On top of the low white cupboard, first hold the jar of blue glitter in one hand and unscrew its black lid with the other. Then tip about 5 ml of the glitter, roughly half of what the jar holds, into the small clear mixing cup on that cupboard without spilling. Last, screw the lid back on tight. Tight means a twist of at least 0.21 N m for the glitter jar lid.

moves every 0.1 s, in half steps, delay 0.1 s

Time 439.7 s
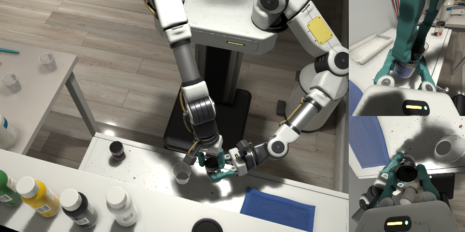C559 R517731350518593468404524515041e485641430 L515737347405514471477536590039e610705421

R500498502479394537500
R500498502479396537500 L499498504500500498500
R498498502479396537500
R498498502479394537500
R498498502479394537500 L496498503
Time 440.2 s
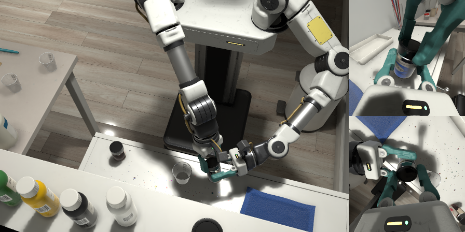C559 R517731350518593468431488428041e479642429 L515737347405513471477536590039e610705421

R498498502479396537500
R500498502479394537500
R500498502479394537500
R500498502477394536500
R500498502479396535500
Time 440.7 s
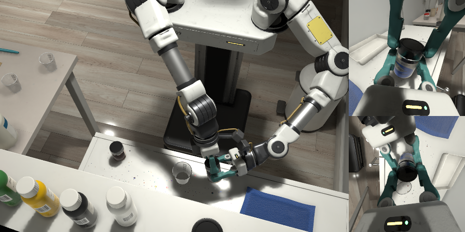C559 R517730350518593468525464410041e474646428 L515737347405514471477536590039e610705421

R500498502479396537500
R500498502477394538500
R501498504479394535500
R499498504479394535500e477522495
R500498502479394535500
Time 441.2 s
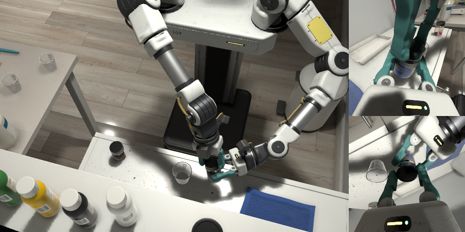C559 R517730350518593468594475478041e469649427 L515737347405514471477537590039e610705421

R498496502484418529500
R499492504490458514500
R499490506496488503500
R499492506500498500500
hold
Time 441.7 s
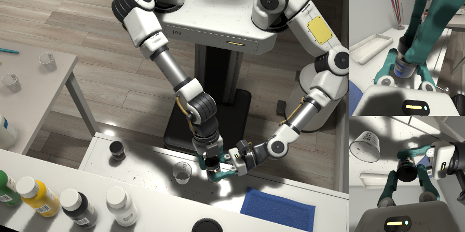C559 R517729350518593467593494535041e466651427 L515737347405514471478536590039e610705421

hold
hold
R495482509
R488466514
R468456519498502500500
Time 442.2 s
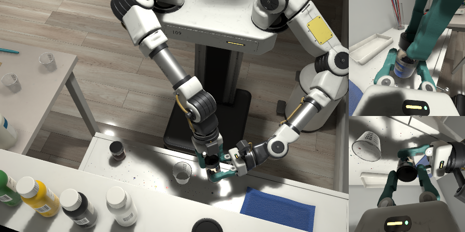C559 R516727351518593467593494535041e465650428 L515737347405514471477536590039e610705421

R446460518496504503500
R423486511494504503500 L496494501495496497500
R407516501494506503500 L490490499489494491500
R400532496495506505500 L485486496482490486500
R398536494493506505500e459514514 L479484495477486481500
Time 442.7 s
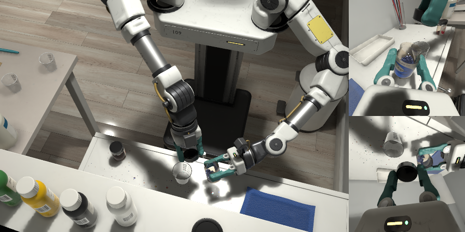C559 R496725353514592462595498532041e455644435 L513735346407517466476544587039e611703420

R400534494491506505500e459518514 L479484493475484479500
R402534495491506505500 L477484493473482478500
R402534495493508505500 L477486493473482478500
R400534494493508505500 L477490493473482478500
R406532495493506505500 L479494493473484478500
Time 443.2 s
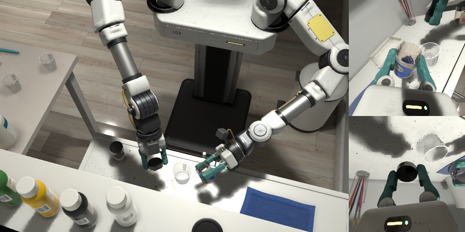C559 R471734351508589456596504526041e446648438 L507732344418524448475567570039e610698416

R417528495493504505500 L479496493471484478500
R435520497494504503500 L479498491473482478500
R455514498496504503500 L479500493473484478500
R476508501 L485500496472488476500
L494500501474494473500
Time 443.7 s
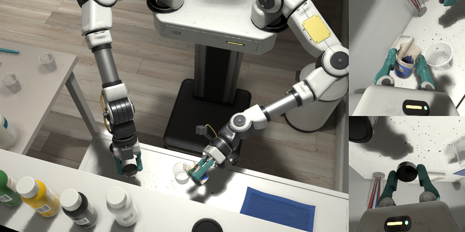C559 R456740350504588452597508523041e441652440 L502732342430524433482585549039e605695411

R500496502498500500500 L498500502474498471500
R502496502 L498498502474500471500
L499498504476500471500
L497498505476500471500
L497498505474500469500
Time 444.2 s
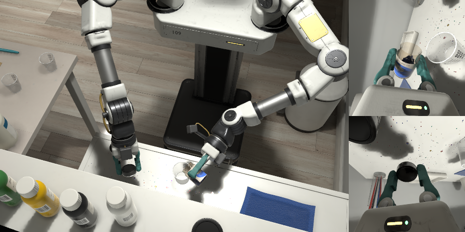C559 R455740350504587451597508523041e441652440 L501733342438525426505596528039e601687406

L497498505476500469500
L497498506476500471500
L497498506476500475500
L497498505483500480500
L496498503488500486500
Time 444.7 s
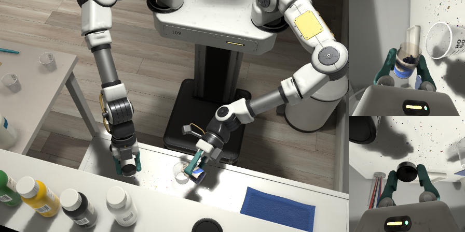C559 R456740350504587451597508523041e441652440 L500733343443522421529596506039e595681402

hold
L501498504
hold
hold
hold
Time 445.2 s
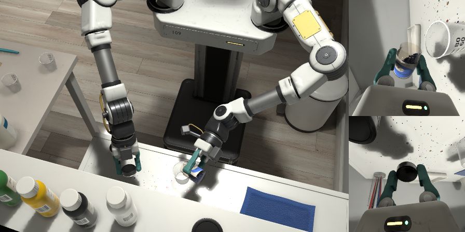C559 R456740350504587451597508523041e441652440 L500733343445522420533594503039e593679402

hold
hold
R502498502 L502498502
hold
hold
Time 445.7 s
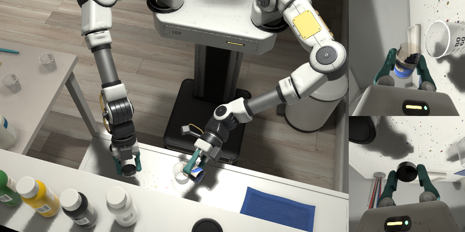C559 R456740350504587451597508523041e441652440 L500733343445522420533594503039e593679402

hold
L500498502498500498500
L498498502491500491500
L497498505485500482500
L497498506483500480500
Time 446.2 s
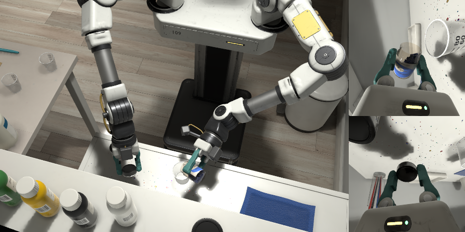C559 R456740350504587451597508523041e441652440 L500733343445521419537593499039e593679401

L497498506483500480500
L497498505485498482500
L497498505488498486500
L497500505488500488500
L497500505488500489500
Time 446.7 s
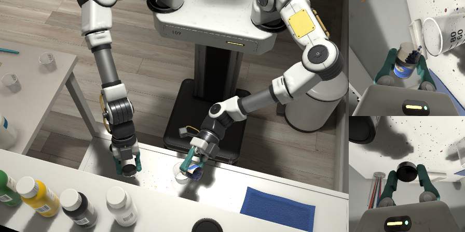C559 R456740350504587451597508523041e441652440 L499733344449519416551585488039e588676400

L499498504490500489500
L499498504493500491500
L499498504495500493500
L500498502495500495500
L500498502
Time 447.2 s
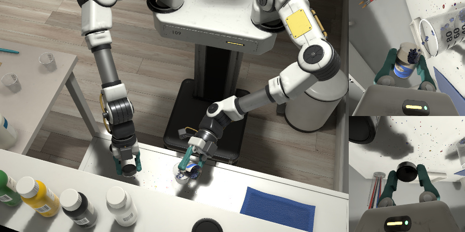C559 R456740350504587451597508523041e441652440 L498733344450517415558579482039e585675399

L500498502498500498500
hold
hold
hold
hold
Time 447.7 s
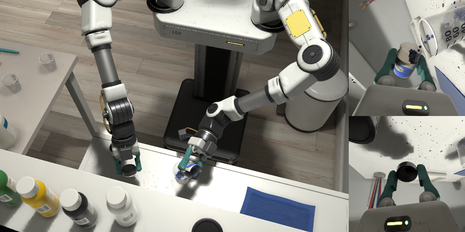C559 R456740350504587451597508523041e441652440 L498733344451516415559578481039e585675399

hold
L500496502500500502500
L502496500507500507500
L504498499512500514500
L508498497517500520500
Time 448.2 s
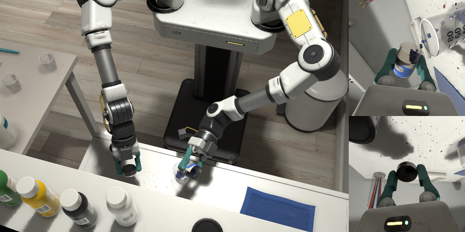C559 R456740350504587451597508523041e441652440 L498733344450518415556581483039e585675399

L508498497519500524500e525518509
L508498497522500525500
L506498499519500524500
L504496499515502518500
L504496499512502514500
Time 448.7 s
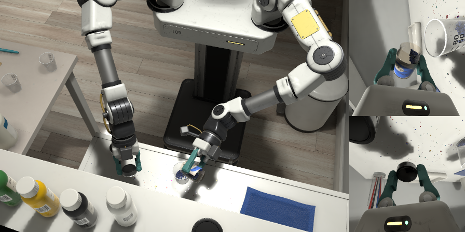C559 R456740350504587451597508523041e441652440 L500733343446521418539592499039e591678401

L502498500507500509500
hold
hold
hold
hold
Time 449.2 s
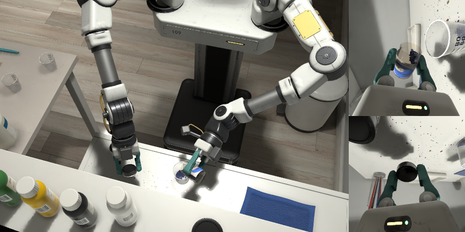C559 R456740350504587451597508523041e441652440 L500733343445522420534594503039e593679402

L500498502500500502500
L502498502505500505500
L504498499510500511500
L504498499517500518500
L504498499519500524500
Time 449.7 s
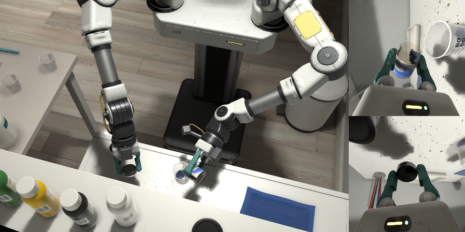C559 R456740350504587451597508523041e441652440 L501733343444523421528596507039e594680402

L504496497522500527500
L504498497524500529500
L504498499526502531500
L506498499526502531500
L504496499524500529500
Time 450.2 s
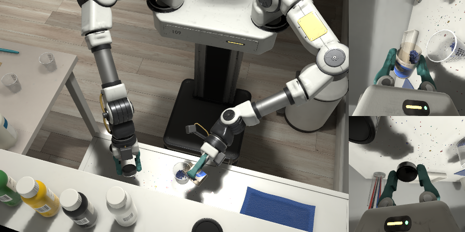C559 R456740350504587451597508523041e441652440 L501733342437525426504596529039e599685405

R504496501 L502498502524500529500
R517492504502500500500 L502496502524500529500
R535486505504498497500 L506496503526504529500
R562476508504496497500e513492494 L513494506526510527500
R580468507506494497500e521488491 L519494509526514525500
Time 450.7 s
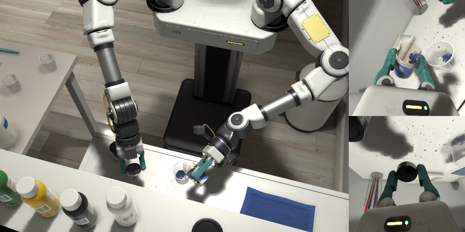C559 R461738350505588453597507524041e442651440 L503733342430524433481584550039e604693410

R592464509507494495500 L522496513527516522500
R596464509507494495500 L522498513527516520500
R598462511507494495500 L522502511527518520500
R598462511509494495500 L522506511527518522500
R598462509509494495500 L522508511527518522500
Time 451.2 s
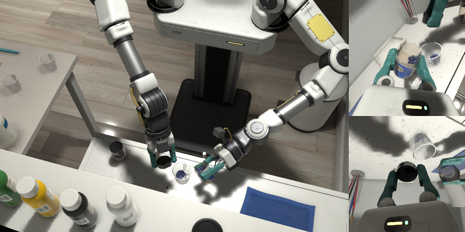C559 R485729352511590459596502529041e450645437 L508733344416523450475565572039e610698417

R598462509507492495500 L522510511527516522500
R598464509507492495500 L522512511525516521500
R596470507507494495500 L520512511523516521500
R579494499505496495500 L516510510518512516500
R557520492 L509508507514508510500
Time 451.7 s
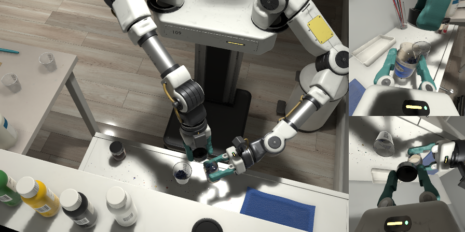C559 R510721353517593466594496534041e460644433 L514736347407515468476541588039e611704421

R531534490502498498500 L505504503507504505500
R511530490 L500500502502502502500
R501516496
R498504502498500500500 L497496505
hold
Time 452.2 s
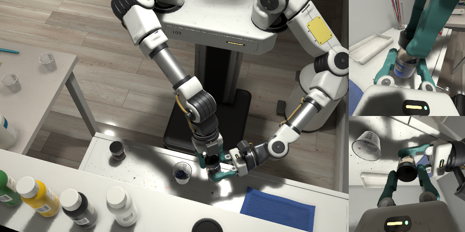C559 R516728351518593468593494535041e466650428 L515737347405514471477536590039e610706421

hold
hold
hold
hold
R496498503 L496498503
hold
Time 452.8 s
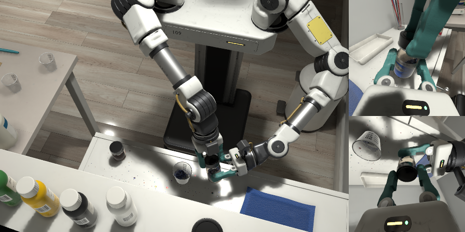C559 R516728351518593468593494535041e466650428 L515737347405514471477536590039e610705421

hold
hold
R500504500
R502510500
R502512498
R502512498
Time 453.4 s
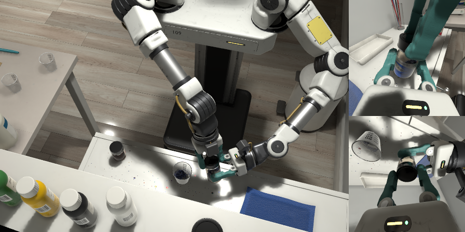C559 R516729350518593468593494535041e466650428 L515737347405514471477536590039e610706421

R500512500
R500510500500508498500
R500510500506542485500e503508495
R500508500514580472500
R500502502519602465500
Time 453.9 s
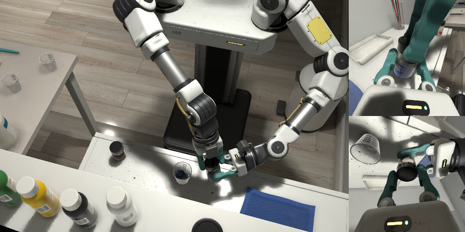C559 R517730350518593468597490524041e467652427 L515737347405514471477536590039e610706421

R498502502521608463500
R500502502521606463500
R500500502521606461500
R500500502521608461500
R500500502521608461500
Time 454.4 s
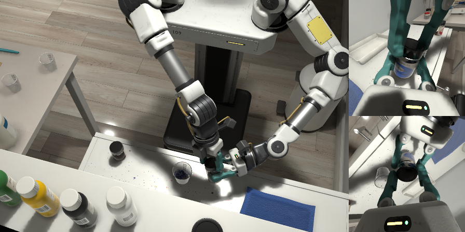C559 R517731350518593467561464430041e472647428 L515737347406514471477537590039e610705421

R500500502521608461500
R500500502519606463500
R500500502519608463500
R500500500519608461500
R500500500517606461500e520496499
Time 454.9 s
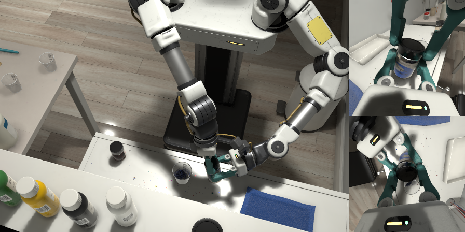C559 R517731350517593469475473407041e477644428 L515737347405514471478537590039e610706421

R500500500517608463500
R500500500519608463500
R500500500519608463500
R500500500519606463500
R500500500519608463500
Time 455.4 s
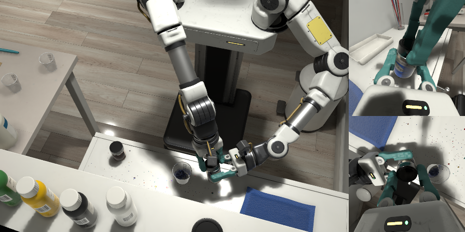C559 R517731350518593468406508468041e482642429 L515737347405514471477537590039e610706421

R498500500519608465500
R498500500518600467500
R498500500511566478500
hold
hold
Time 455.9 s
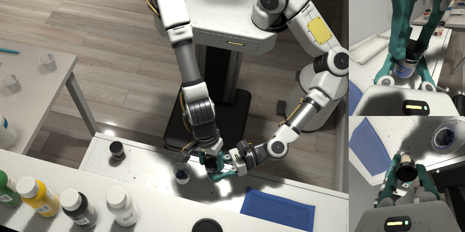C559 R517731350518593468420533551041e488640430 L515737347405514471477536590039e610706421

R498500500498502500500
hold
hold
R500500500500500500514
hold
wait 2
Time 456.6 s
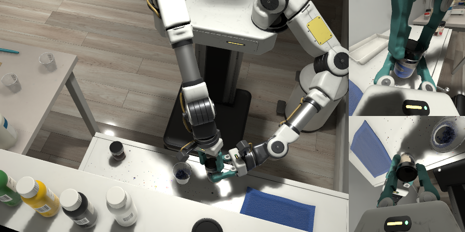C559 R517731350518593468421533551041e488640430 L515737347405514471477536590039e610706421

hold
hold
R499498504495478509500
R499498504487438522500
R498498502480406533500
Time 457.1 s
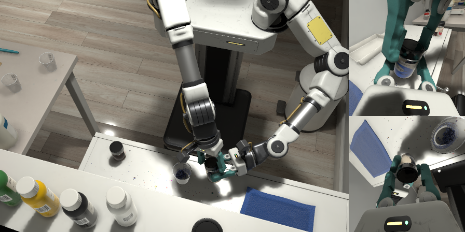C559 R517731350518593468418532547055e488641430 L515737347405514471477536590039e610706421

R498496502479396535500
R498496502479394537500
R498498502479396537500e469512494
R498498502479396537500
R498498502481394537500
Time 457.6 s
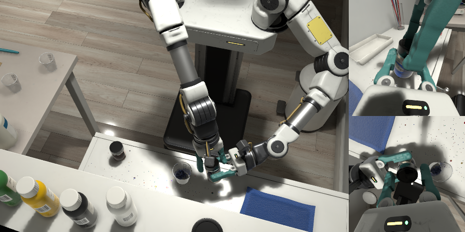C559 R517731350518593467409503459055e482642429 L515737347405514471477536590039e610706421

R499498504481396537500
R499498504479394537500
R498496502479394535500
R498498502481394535500
R498498502481396537500
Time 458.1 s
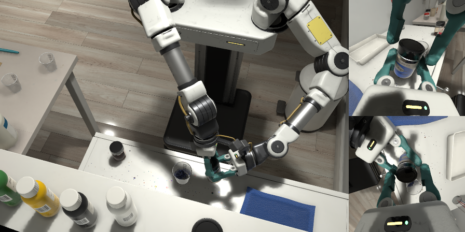C559 R517731350518593467485470406055e475645428 L515737347405514471477536590039e610706421

R500498502479396537500
R498498502479394537500
R499498504479394535500
R498498502479394535500
R498498502479394537500
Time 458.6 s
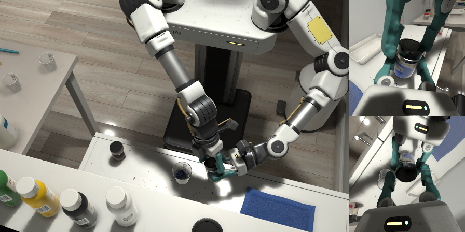C559 R517731350518593468575466443055e470648427 L515737347405514471477536590039e610706421

R498498502479394537500
R499498504479396537500
R499496504484418529500
R501498504492456515500e492514497
R498498502
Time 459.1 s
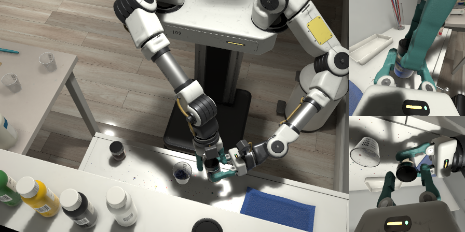C559 R517731350518593467595493530055e467652427 L515737347405514471477536590039e610706421

hold
R498498502500502498460
R500498502500500498460
R500498502500500500460
hold
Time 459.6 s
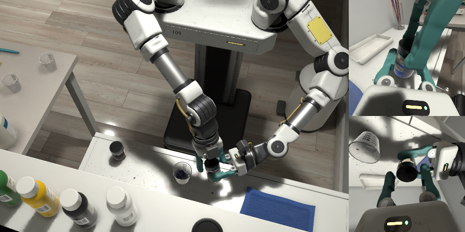C559 R517731350518593468593494536055e466653427 L515737347405514471477536590039e610706421

R499498504500500500460
R499498504500500500490
R498498502503524492490
R498498502511564478490
R498498502518594467500
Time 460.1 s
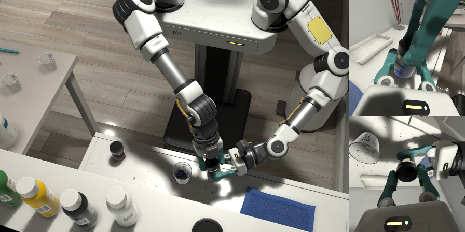C559 R517731350518593467595492530041e466652427 L515737347405514471478536590039e610706421

R498498502521604463500
R501498504519604463500
R501498504519606463500
R501498504521606463500
R500498502521606463500e514494500
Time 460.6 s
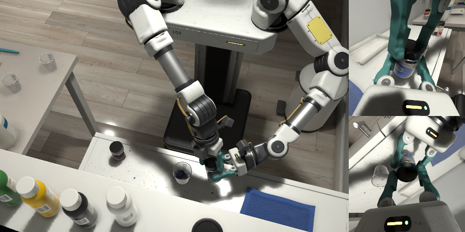C559 R517731350518593467575466443041e471648427 L515737347405514471478537590039e610706421

R500498502521606463500
R498498502519606463500
R500498502519606463500
R500498502519606463500
R500496502519606463500
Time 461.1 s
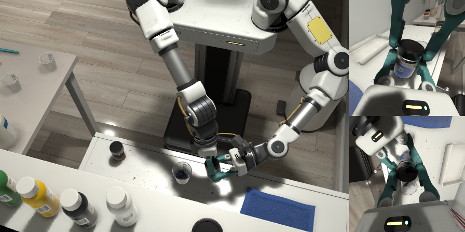C559 R517731350518593468484470406041e475645428 L515737347405514471478537590039e610706421

R500498502519606463500
R500498500519606463500
R500498500519606463500
R498496500519606463500
R498496500519606463500
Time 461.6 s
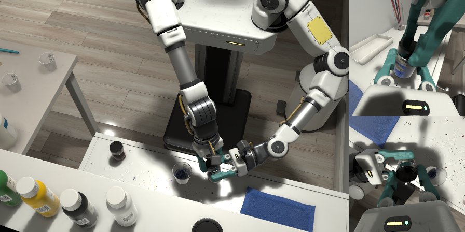C559 R517731350518593468409504459041e482642429 L515737347405514471477536590039e610706421

R498498500519606463500
R498498500519606463500
R498498500514582472500
R498498500506542485500
hold
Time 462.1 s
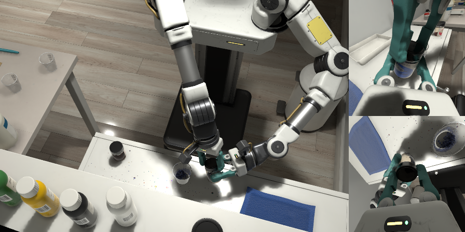C559 R517731350518593468418532547041e488641430 L515737347405514471477536590039e610705421

hold
R498496500498502500514
hold
hold
hold
